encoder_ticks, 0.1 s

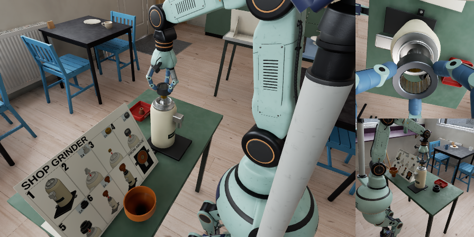R joints 16 1 107 2 64 1, 382 -108 313, -1 -1 -100, 96 -29 -1, 51, tips 0 -33 146, 30 17 146, -29 18 146. Torso joints 259. Base. Camera 35 508 742, 32 -70 -64, -89 -46 6
2228,2063,3263,2068,2775,2055,51,0,-33,146,30,17,146,-29,18,146,259,0,0,2048

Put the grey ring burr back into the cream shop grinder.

2229,2063,3262,2073,2775,2044,37,0,-18,140,10,5,138,-11,6,139,259,0,0,2048
